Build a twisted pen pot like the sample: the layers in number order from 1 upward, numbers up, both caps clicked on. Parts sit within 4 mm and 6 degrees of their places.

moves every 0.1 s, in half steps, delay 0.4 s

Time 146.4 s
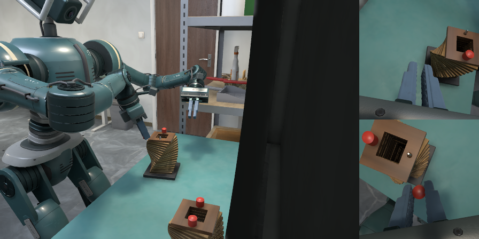C518 R479582456534593514537500407017e453533376 L516575487487568428401500517009e468559573

hold
hold
hold
R508502502
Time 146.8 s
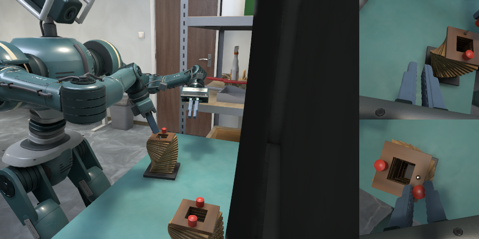C518 R483581459534593513534500406017e454533378 L516575487487568428401500517009e468559573

R518506505
R523508508
R521510507501500498500
R513510505
R504510502
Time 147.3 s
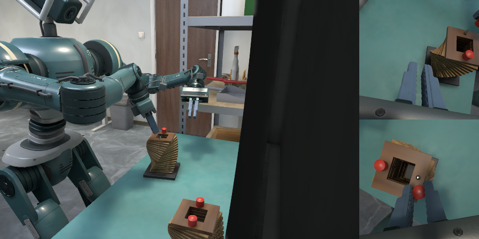C518 R484581459534593513534500406017e454533379 L516575487487568428401500517009e468559573

R500512500
R500514500
R500512500
R500510500
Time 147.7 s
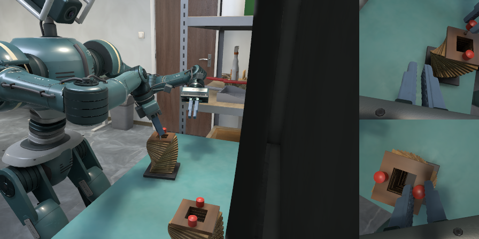C518 R488583461535593513534500406017e455534380 L517575487487568428401500517009e468559573

hold
hold
R501500498
hold
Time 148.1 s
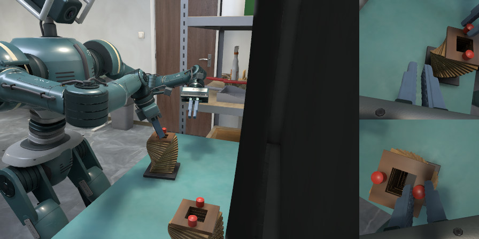C518 R488586461535593513534500406017e455536380 L516575487487568428401500517009e468559573

R501500498500500500510
R501500498500500500506
hold
hold
R500498500499500502500
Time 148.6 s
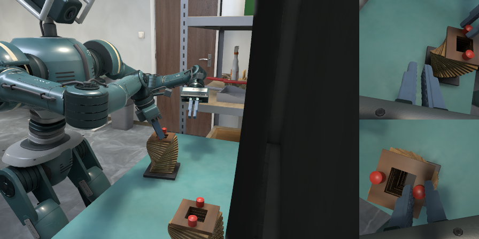C518 R488587461535593513534500406017e455536380 L516575487487568428401500517009e468559573

R500484500493500514500
R500470500489500526500
R499476502488500532500
R497490501489500535500
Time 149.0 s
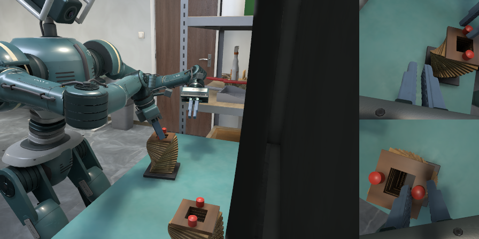C518 R488587460535593513534500406023e455536380 L516575487487568428401500517009e468559573

R496498498490500533500
R496500498489500530500
R496500500493500519500
hold
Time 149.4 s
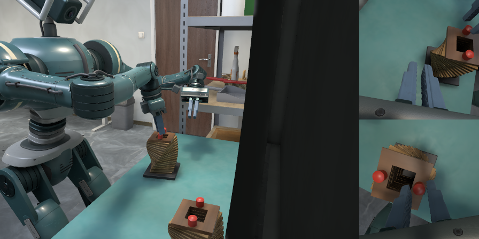C518 R488582461513599505534500406023e458532387 L516575487487568428401500517009e468559573

R500500500
R500500500500500500477
hold
R500500500
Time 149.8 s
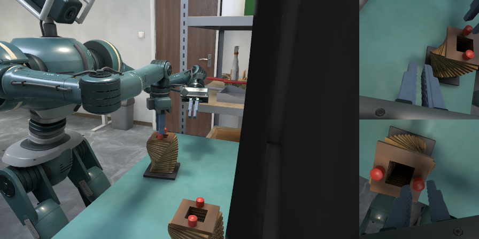C518 R487582460498600500534500406023e459531392 L517575487487568428401500517009e468559573

hold
hold
hold
R500502500
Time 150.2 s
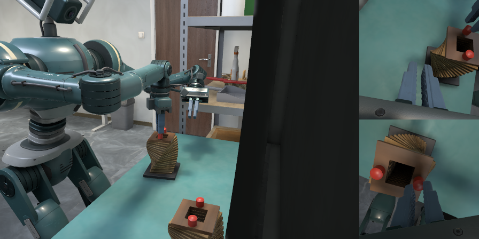C518 R487582460498600499534500406009e459531392 L517575487487568428401500517009e468559573

R500510500
R500520500
R500526500
R500532500
R500542500
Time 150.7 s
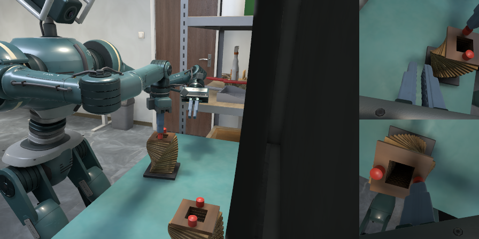C518 R487582460498600500534500406000e459532392 L516575487487568428401500517009e468559573

R501548498
R501550498
hold
hold
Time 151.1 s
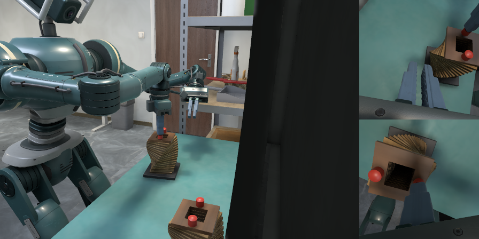C518 R487584460499600500534500406000e459532392 L516575487488568428401500517009e468559573

R501554498
R501558498
R504504500500500500510 L506504501
R504504500499500502505
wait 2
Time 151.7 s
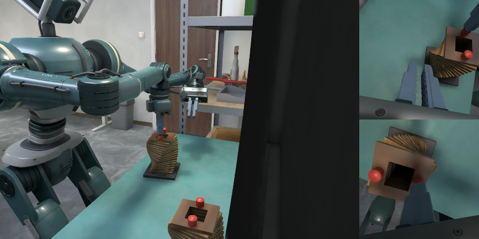C518 R487584460500600500534500406000e459533392 L516575487488568428401500517009e468559573

R500504500
R500502500500500500540 L500502500500500500540
R498476499500500500540 L500502500500500500540
R496442498500500500540 L500500500500500500540
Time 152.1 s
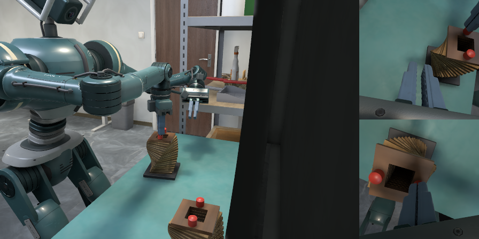C518 R488584461499600500534500406000e459532392 L517575487487568428401500517009e468559573

R480420490500500500540 L500500500500500500540
R457420480500500500540 L498500499500500500540
R432436467500500500540e484454453 L500500500500500500540
R413456459500500500540e476452442 L500500500500500500535
